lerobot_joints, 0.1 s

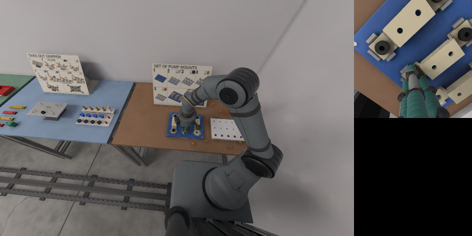R joints 52 -102 36 110 -11 39 -49, 386 152 885, 1 0 -100, 100 0 1, 21. Torso joints 765. Base. Head 5 56. Camera 10 174 1587, 56 5 -83, 9 -100 0
{"j1.pos": 51.7, "j2.pos": -102.2, "j3.pos": 35.8, "j4.pos": 110.4, "j5.pos": -10.5, "j6.pos": 38.5, "j7.pos": -48.9, "grip.pos": 16, "t1.pos": 764.7, "forward.pos": 0.0, "left.pos": 0.0, "turn_left.pos": 0.0, "pan.pos": 4.9, "tilt.pos": 56.0}

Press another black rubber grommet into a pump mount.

{"j1.pos": 51.4, "j2.pos": -101.8, "j3.pos": 35.3, "j4.pos": 110.4, "j5.pos": -10.4, "j6.pos": 39.4, "j7.pos": -49.5, "grip.pos": 9, "t1.pos": 764.7, "forward.pos": 0.0, "left.pos": -0.1, "turn_left.pos": 0.0, "pan.pos": 4.9, "tilt.pos": 56.0}
